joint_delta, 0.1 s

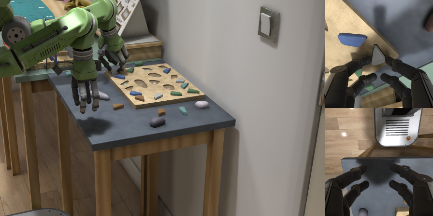R joints -5 -66 51 128 123 144 38, 217 -186 76, 2 0 -100, 0 100 0, 41, tips 18 -29 146, 18 29 146, -18 28 146, -18 -28 146. L joints -12 -33 57 86 25 -121 2, 444 194 39, 25 23 -94, -69 73 0, 24, tips 18 19 147, 18 -21 146, -18 -11 144, -18 11 144. Torso joints 700. Base. Camera -178 -1640 757, 37 83 -42, 92 -40 2

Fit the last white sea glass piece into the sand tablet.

R500500500500500500500499t500500500i500501500m500500500r500500500 L500500497500498505498504t500503500i500498500m500498500r500502500 B500500500
